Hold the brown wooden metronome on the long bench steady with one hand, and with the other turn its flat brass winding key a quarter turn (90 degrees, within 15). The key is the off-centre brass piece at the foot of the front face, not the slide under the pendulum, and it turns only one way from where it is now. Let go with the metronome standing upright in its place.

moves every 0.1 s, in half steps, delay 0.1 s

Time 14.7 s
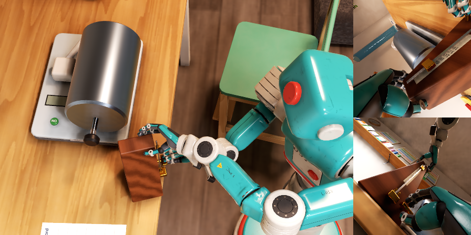C561 R478841409404521479480402495013t510519582i516542583m504542583r494527544l486526539e553834449 L468798399408534480521500402035t510489582i514443583m502445583r492449580l482448572e540780349

R498500501500502500500t500505500i500495500m500495500 Lt502479494
R500498500t500505500i500494500m500495500 Li500512498
R502498499497500500500t500505500i500499500m500500499 Lt503478494
R502500499493500498500t501513495i498493497m499494497r500500499 Li500513498
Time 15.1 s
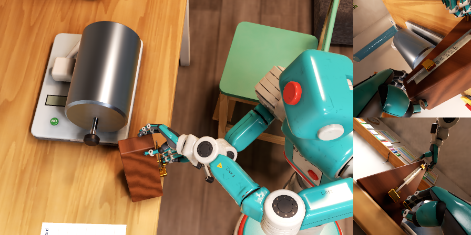C561 R477841409404521480480402496004t510524583i516538584m504538583r494527544l486526539e553834448 L468798399408534480521500402035t510489582i514443583m502445583r492451580l482449572e540780349

R502500499487500497500t503525486i497488493m499488493r500500498l500500499 Lt503477493
R503498500483500498500t506531477i496482490m499483489l500500498 Lt503476493
R503498500479500496500t506530479r500500498 Li499514499m501510498
R503498500472500494500t506530479m500483489r500500498l500500498e490502500 Lt503476492
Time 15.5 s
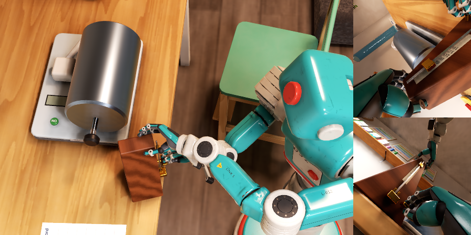C561 R477841409405520478478402504001t509526582i515536582m503537583r494527542l486526538e553834447 L468798399408534480521500402035t510489582i514444582m502445583r492451580l482449572e540780349

R503498500465500492500 Lt503475492
R503500500462500492500m499483490r500500498l500500498 Li500515498m500511498
R503500500462500492500 Lt503474491
R503500500462500492500e490502500
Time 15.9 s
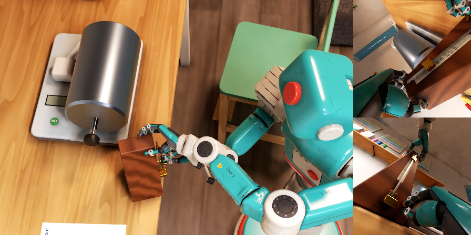C561 R477841409405519474474407527001t509526582i516536582m504537582r494527540l486526536e552835446 L468798399408534480521500402034t510489582i513444583m503445583r492451580l482449572e540780349

R503500500462498492500r500500498l500501499
R503500500465498492500
R503500500464500491500e493502495
R503500500462500492500
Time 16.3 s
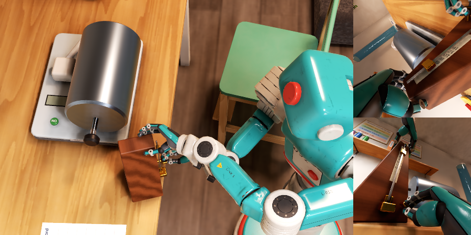C561 R477841409407517468468420551001t509526582i516536582m504538583r494527538l486527534e551835446 L468798399408534480521500402034t510489582i513444583m502445583r492451580l482449572e540780349

R503500500462500492500e493502495
R503500500462500492500
R503500500462500492500e496502495
R503500500462500492500
